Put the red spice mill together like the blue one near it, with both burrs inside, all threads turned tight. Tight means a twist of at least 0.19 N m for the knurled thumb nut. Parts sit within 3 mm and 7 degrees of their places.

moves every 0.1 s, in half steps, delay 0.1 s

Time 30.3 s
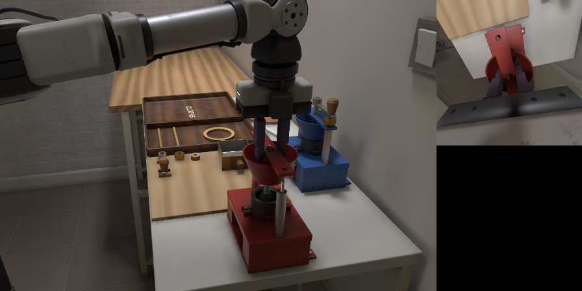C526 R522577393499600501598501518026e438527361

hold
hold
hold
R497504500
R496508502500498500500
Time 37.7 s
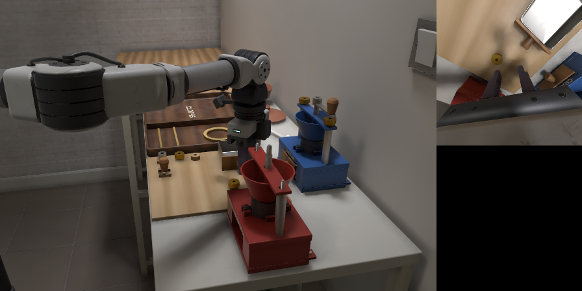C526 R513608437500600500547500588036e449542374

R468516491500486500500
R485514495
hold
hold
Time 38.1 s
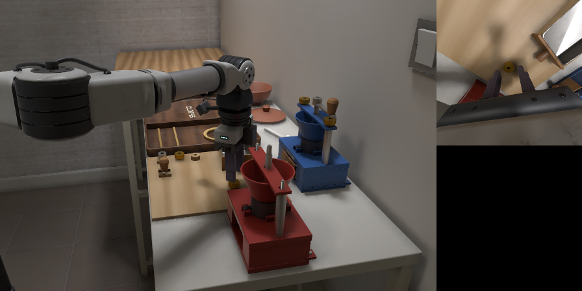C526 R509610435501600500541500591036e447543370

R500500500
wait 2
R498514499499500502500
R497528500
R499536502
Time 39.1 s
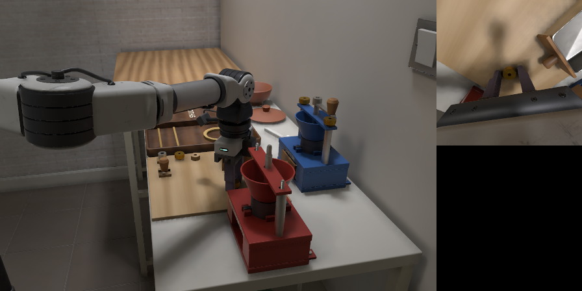C526 R509617435500600500541500591036e447546371

R500500500500500500464
hold
hold
hold
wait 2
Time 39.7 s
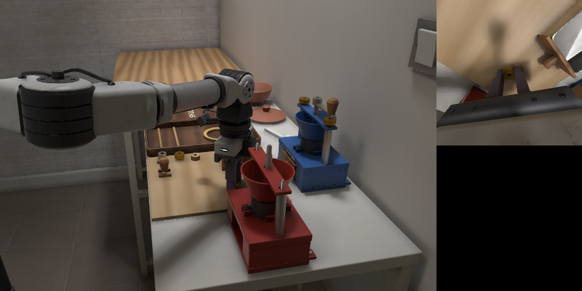C526 R509617435500600500541500591023e447546371

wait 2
R500482500
R500458500
R501428498
R502410494500498500500
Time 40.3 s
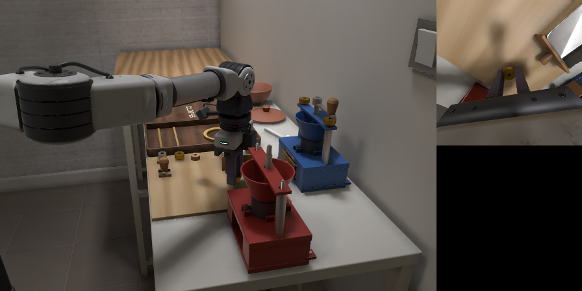C526 R509609435500600500541500591023e447542370

R506400484500494500500
R508398472502492501500
R514402459502490501500
R518408449499486502500
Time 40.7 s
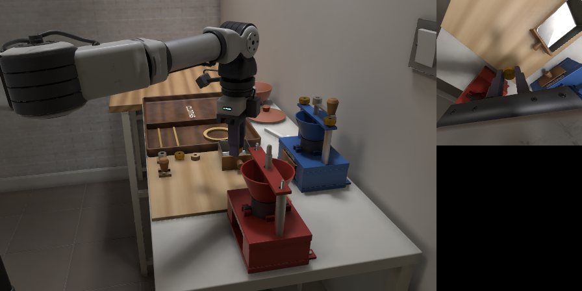C526 R510589430500600500536500593023e445532368

R521416439499482502500
R525422432500480500500
R526430427500478500500
R522442432500480500500
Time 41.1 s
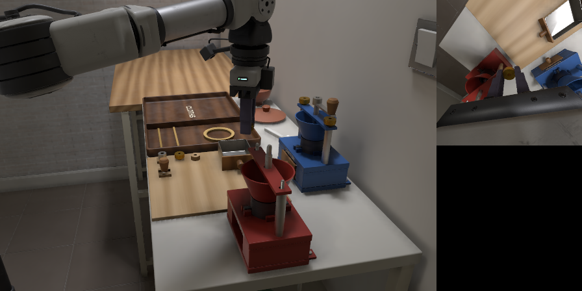C526 R515572416499600500523500597023e442525366

R516476453500486500500
R508508478
R504518493499498502500
R503512497
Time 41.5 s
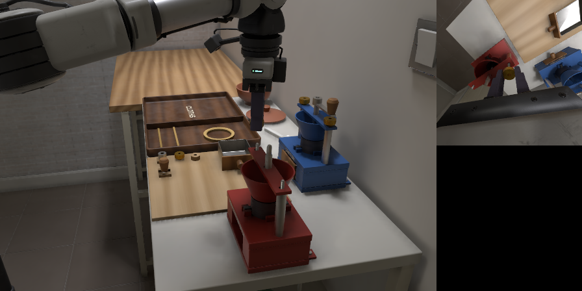C526 R518571410499600500517500599023e441525365

hold
hold
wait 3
R500514500
R500528500500498497500
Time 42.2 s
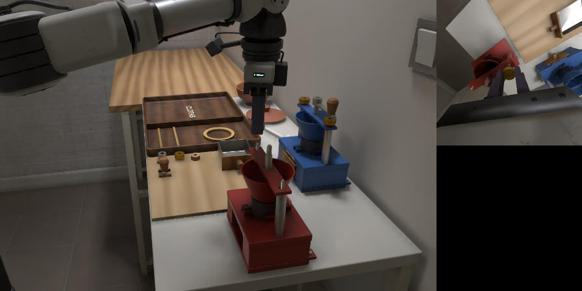C526 R518571410499600500516500599023e441526365

R500532500
R499526502500500500500
R500522500
R500520500
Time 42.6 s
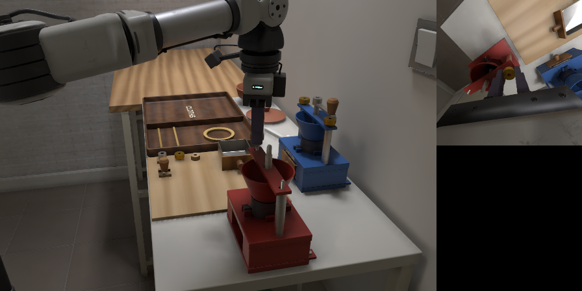C526 R518577410499600500516500599023e441529364

R497516500
hold
R497500500
hold
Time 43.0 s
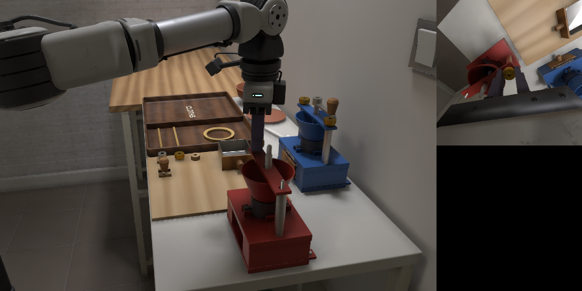C526 R518580410500600500516500599023e441529364

R497500500500508500500
R497500500500544500500
R499500502502584501500
R499500502502608501500
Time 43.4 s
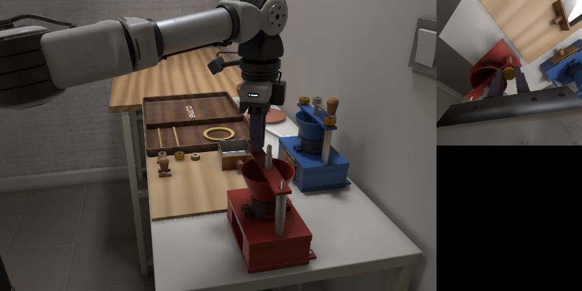C526 R518580410500600500544500590023e441529364

R499500502500612500500
R499500502500612500500
R499500502500612500500
R499500502501614498500
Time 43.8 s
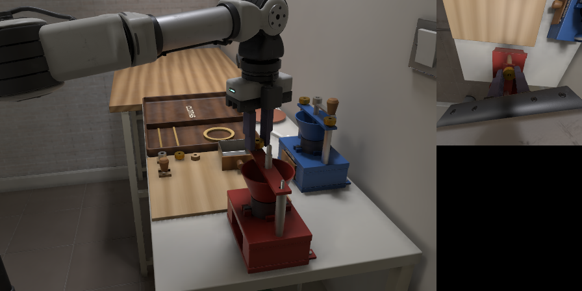C526 R518580410499600500595501532023e441526365

R499500502501614498500
R499500502500612500500
R499498502500612500500
R499498502501612498500
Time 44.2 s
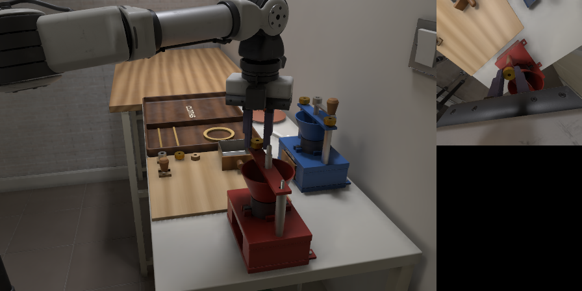C526 R518580410499600500589501454023e440524365

R499498502501612498500
R500498500500612500500
R500498500500612500500
R500498500500612500500
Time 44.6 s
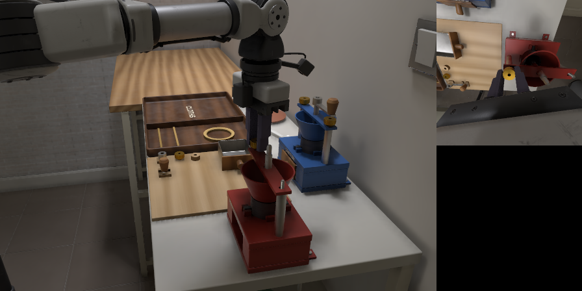C526 R518580410499600500529500404023e440521366

R500498500500612500500
R500498500500612500500
R500498500500612500500
R500498500500612500500
